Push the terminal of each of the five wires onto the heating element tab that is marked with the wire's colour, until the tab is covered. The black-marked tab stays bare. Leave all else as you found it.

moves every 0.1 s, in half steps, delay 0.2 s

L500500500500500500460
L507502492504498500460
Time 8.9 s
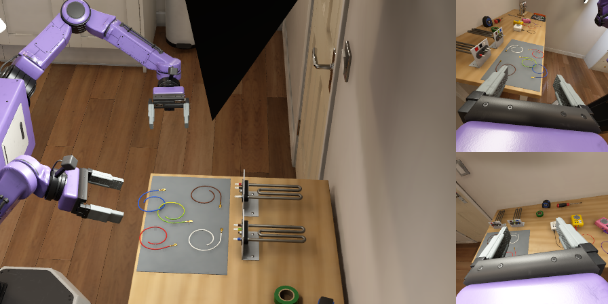C538 R453761543591539513512504401094e348797509 L468811682506532405400502494094e391760756

L518506478511498502460
L533512459519494504468
L549516441526492504500
L565522425534490506500
L575524412539488504500
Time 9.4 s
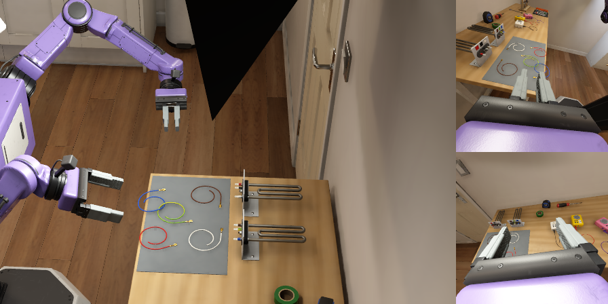C538 R453761544591539513512504401094e348797509 L471812678507538408400501493022e393758753

L583528402543486506500
L587532398543484506500
L588538397538482506500
L590542398532480505500
L590548398527480505500
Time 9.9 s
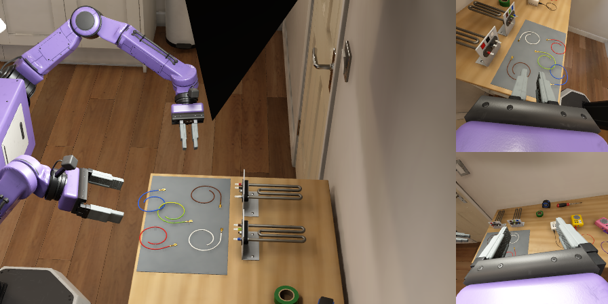C538 R453761543591539513512504401094e348797509 L487818660512561422401499485022e405752731

L589550399526480504500
L579558405521482503500
L566568418517482503500
L545576438511486502500
L528578463
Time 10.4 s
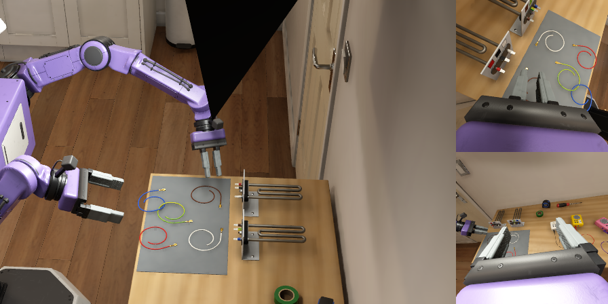C538 R453761543591539513512504401094e348797509 L504828641517575437404499473022e417762703

L513566482
L506552494501498498500
L504532498
L501518498
hold
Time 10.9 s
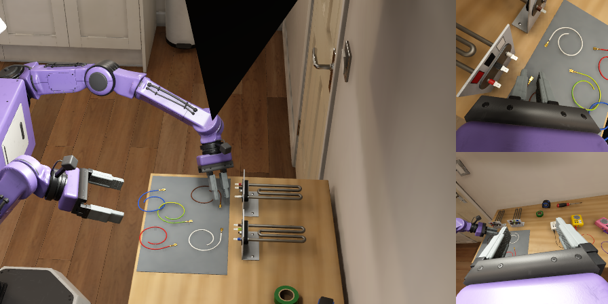C538 R453761544591539513512504401094e348797509 L509841634520578440405500468022e420777693

hold
hold
L500498500500500500488
L500500500500504500500
L501504498500510500500
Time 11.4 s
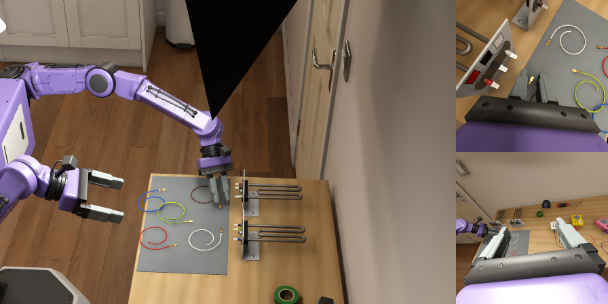C538 R453761543591539513512504401094e348797509 L509843634520578440405500468021e421778692

L501510498500510500500
L500512500
L500510500
L499508502
L500506500
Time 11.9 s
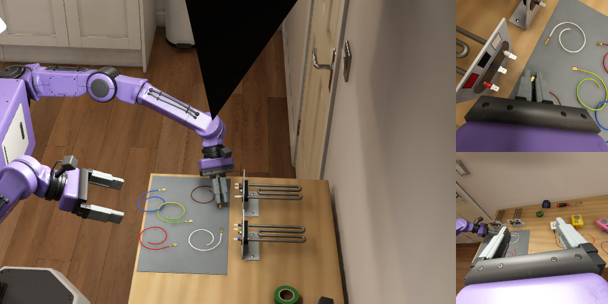C538 R453761543591539513512504401094e348797509 L509844634517578440404500472010e421782692

L500506500
L502506501
hold
L499504502
L500504500
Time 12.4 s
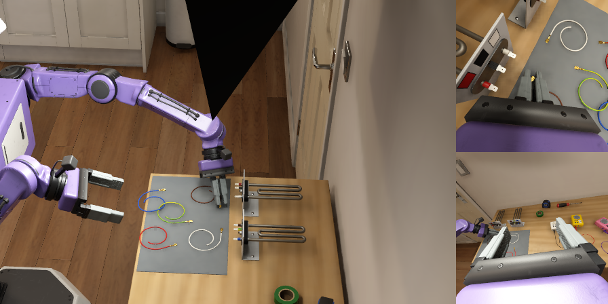C538 R453761543591539513512504401094e348797509 L509846634517578440404500472010e421783692

L500506500
hold
L500508500
L500500500
hold
hold
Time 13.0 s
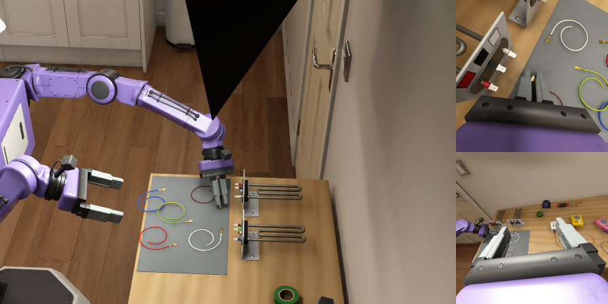C538 R453761543591539513512504401094e348797509 L509846634518578439404500472010e422783692

hold
hold
hold
L500500500500500500490
hold
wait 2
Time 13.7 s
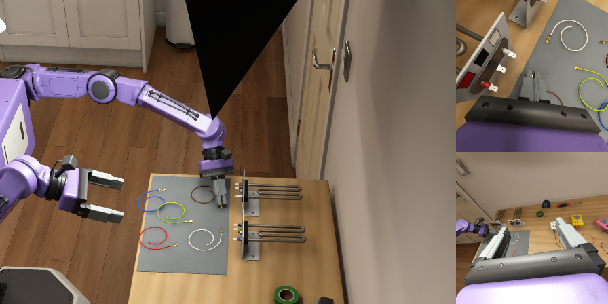C538 R453761543591539513512504401094e348797509 L509846634517578440404500472003e422783692

hold
hold
L496486502500496500500
L491470507502492501500
L488448512502484501500
L484432516503480502500
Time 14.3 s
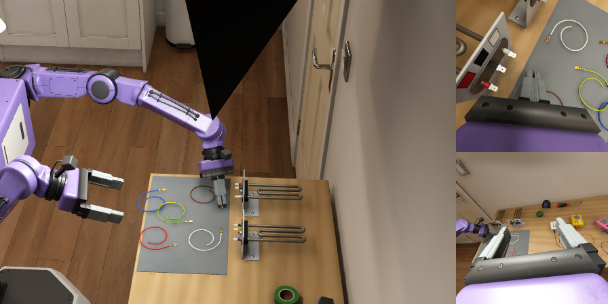C538 R453761543591539513512504401094e348797509 L509846634517578440404500472003e421783692

L478418522503472502500
L472412528503466502500
L464418534503460502500
L457430537503458502500
L454446538503456502500
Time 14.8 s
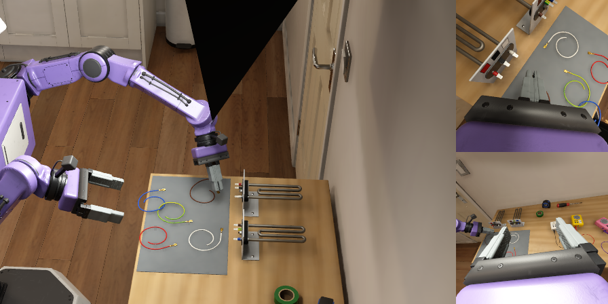C538 R453761543591539513512504401094e348797509 L506832637526579444409500458003e416763694

L455458541503454502500
L454468543503454502500
L454472543502454501500
L452476542502456501500
L456478539502458501500
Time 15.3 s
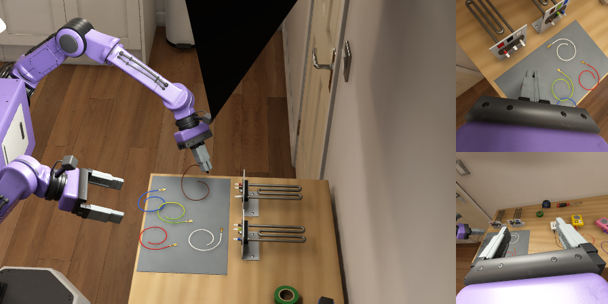C538 R453761543591539513512504401094e348797509 L497821645541580456427500432003e402743693

L464482534502464501500
L470486527501472503500
L483492518501482503500
hold
hold
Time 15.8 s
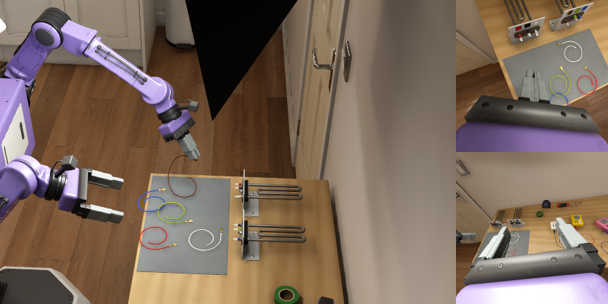C538 R453761543591539513512504401094e348797509 L489817652551581469448500415003e389734686

hold
hold
hold
L503514502499498497500
L510532506
L516554512498494496500
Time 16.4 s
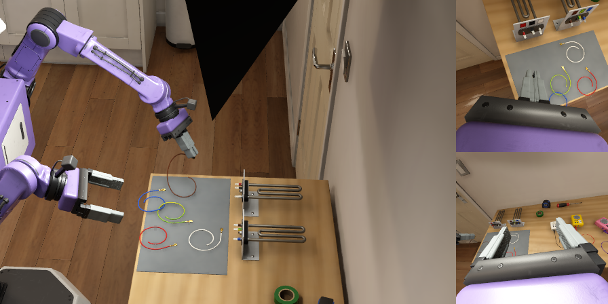C538 R453761543591539513512504401094e348797509 L488816653551581471451500413003e387733685

L521568515498494496500
L525582517499490495500
L527590518499490495500
L525590517499492495500
L521582515498492496500
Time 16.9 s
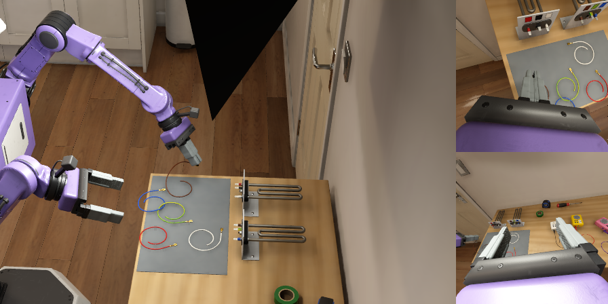C538 R453761543591539513512504401094e348797509 L491826655554580472454500411003e393736687

L516566512
L511552509499496497500
L507536504
L503524502
L502514501
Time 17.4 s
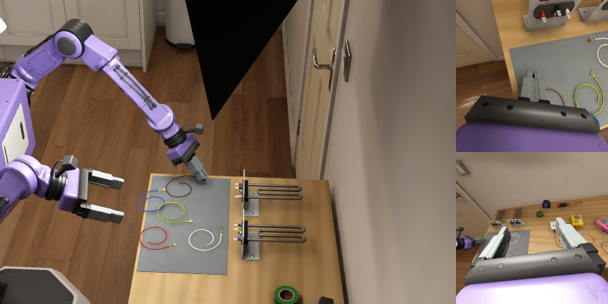C538 R453761544591539513512504401094e348797509 L495842658557578474459500409003e403744691

hold
L500504500
hold
hold
hold
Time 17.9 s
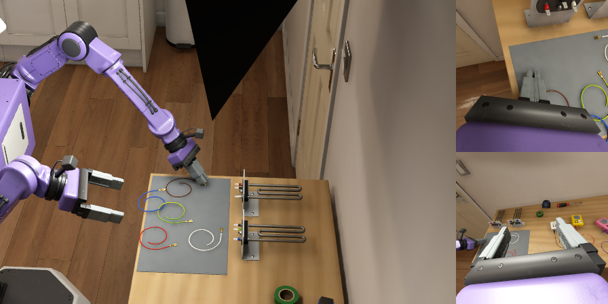C538 R453761543591539513512504401094e348797509 L496845658558578474459500409003e405746692

R509510512499494502460 L499500502500500500525
R522522527495488504460
R537540543494480506460
R548552556490474508467 L500500500
R559566569489468510500
R567574579488462512500 L500496500
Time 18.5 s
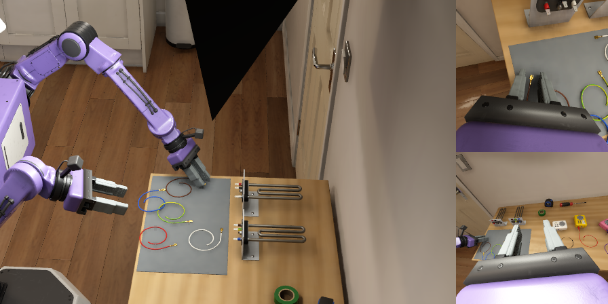C538 R456764547590541517517503401046e349795509 L495845658558578474459500409028e405746692

R574580587487460514500e552436507 L500486500
R576584591487458514500 L500470500
R575586593487456514500 L499446502
R575586593487456514500 L497424510500504500500
R575586590487456514500 L489408531498512499500
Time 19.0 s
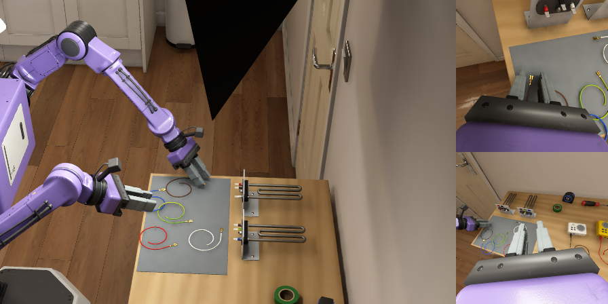C538 R469778562579551534541497409023e356785510 L496844658558578474459500409028e404745691

R574588587487458514500 L478406557495524497500
R573588589487458514500 L468420586494534494500
R573590589487458511500 L460440604492544493500
R571592588487458511500 L455456613492548493500
R571594585488458512500 L452464613491550492500
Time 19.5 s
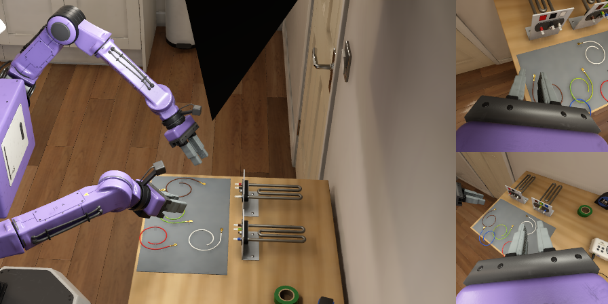C538 R484796579561562550566495425023e375773517 L493827665556576468450500413028e396736701

R570592583487458514500 L451466615491552492500
R570592583487458514500 L451468615491550492500e452538646
R570592583488460512500 L454470610492548493500
R566596581488462512500 L458474603494542494500
R556598570489466510500 L465480584496536495500
